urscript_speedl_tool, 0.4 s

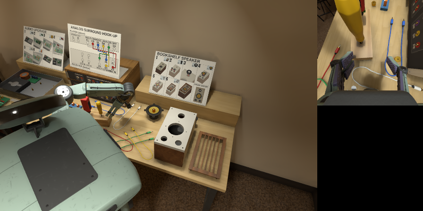R -315 1019 1036, -55 83 9, 18 1 98, 87. Base. Camera 1921, 0 68 73, 100 -1 0

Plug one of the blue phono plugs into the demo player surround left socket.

speedl(in_tool([0.155, 0.160, 0.069, -0.19, -0.50, 0.30]), a=5)
rq_move(151)
set_base([0.000, 0.000, 0.000])
